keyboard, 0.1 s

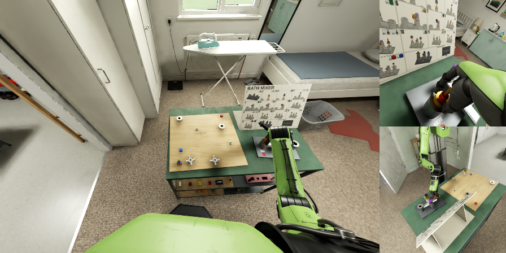R 459 646 389, -6 99 11, 89 0 47, 3, tips -1 34 125, 30 59 125, 7 44 70, -10 42 62. Base. Camera 734, 0 80 60, 100 0 0

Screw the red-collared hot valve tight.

> x3 thumb 2 -2 1 index 0 1 0
